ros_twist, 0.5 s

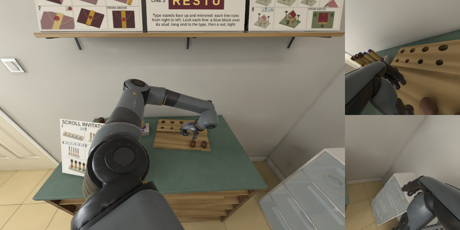R 543 -205 431, 0 0 -100, 100 0 0, 96, tips 17 -13 122, 29 106 123, 6 107 125, -18 107 121. L 490 393 102, 0 0 -100, 19 -98 0, 46, tips 17 -16 123, 26 -78 125, 6 -78 125, -13 -40 67. Base. Head 52 37. Camera 104 68 636, 49 63 -60, 79 -62 0

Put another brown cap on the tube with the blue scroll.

right_twist: {linear: {x: 0.000, y: 0.000, z: 0.000}, angular: {x: 0.00, y: 0.00, z: 0.00}}
right_gripper: {position: 0.096}
right_thumb: {thumb_x: 0.000, thumb_y: 0.000, thumb_z: 0.000}
right_index: {index_x: 0.000, index_y: 0.000, index_z: 0.000}
right_middle: {middle_x: 0.000, middle_y: 0.000, middle_z: 0.000}
right_ring: {ring_x: 0.000, ring_y: 0.000, ring_z: 0.000}
left_twist: {linear: {x: 0.030, y: -0.041, z: -0.046}, angular: {x: 0.00, y: 0.00, z: 0.00}}
left_gripper: {position: 0.046}
left_thumb: {thumb_x: 0.000, thumb_y: 0.000, thumb_z: 0.000}
left_index: {index_x: 0.000, index_y: 0.000, index_z: 0.000}
left_middle: {middle_x: 0.000, middle_y: 0.000, middle_z: 0.000}
left_ring: {ring_x: 0.000, ring_y: 0.000, ring_z: 0.000}
cmd_vel: {linear: {x: 0.000, y: 0.000}, angular: {z: 0.000}}
head: {pan: 0.00, tilt: 0.00}
